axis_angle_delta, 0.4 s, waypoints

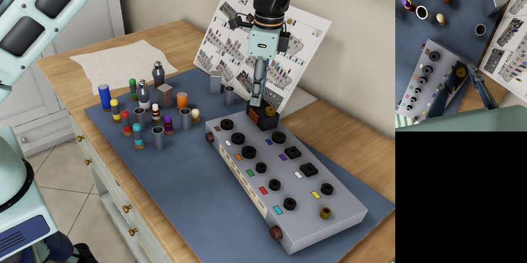R 642 -57 133, 0 0 -100, 82 57 0, 38. Base. Camera 117 -523 600, 44 61 -66, 81 -59 0

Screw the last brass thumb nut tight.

position: -0.1 0.0 0.0; rotation: -0.43 0.21 -0.88 0.1; gripper: 0.0
